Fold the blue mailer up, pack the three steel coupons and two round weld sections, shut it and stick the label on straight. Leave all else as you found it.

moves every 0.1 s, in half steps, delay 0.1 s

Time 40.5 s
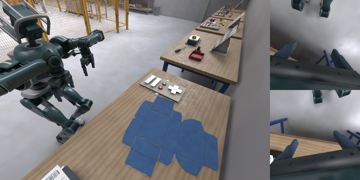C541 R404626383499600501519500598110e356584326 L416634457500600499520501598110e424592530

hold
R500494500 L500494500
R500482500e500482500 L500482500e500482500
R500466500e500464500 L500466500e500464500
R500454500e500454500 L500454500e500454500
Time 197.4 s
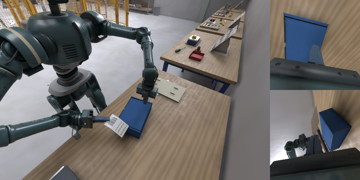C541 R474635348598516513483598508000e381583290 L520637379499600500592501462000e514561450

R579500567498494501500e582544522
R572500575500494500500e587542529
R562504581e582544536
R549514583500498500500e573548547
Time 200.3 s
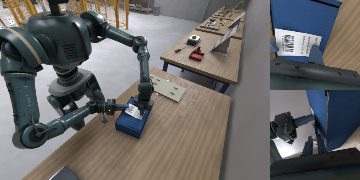C541 R495646378597516518482598507014e410606307 L516650368500600500592500461000e509570438

R473498496500494500500
R449498493500490500500
R440504492500488500500e468480473
R447510497500486500500
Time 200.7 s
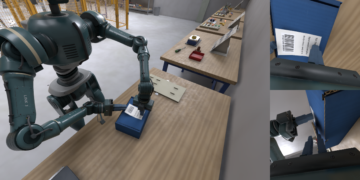C541 R489646377596516522482598506014e406604304 L516650368500600500592500461000e509570438

R475522502500486500500
R500534507500490500500
R507526507500494500500 L495504503
L487504506e502496503
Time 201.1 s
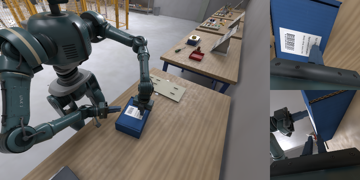C541 R483650377594516530482598505014e403603302 L516650368500600500592500461000e509571438

R500502500 L470506513e504492507
L456508517
L447508521
L445508522
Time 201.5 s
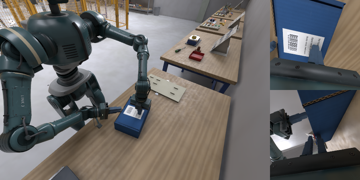C541 R483652378594516532482598505014e404603303 L510650370501600500592499461000e511569441

L445510522
L445510522
L444510524
L445510522
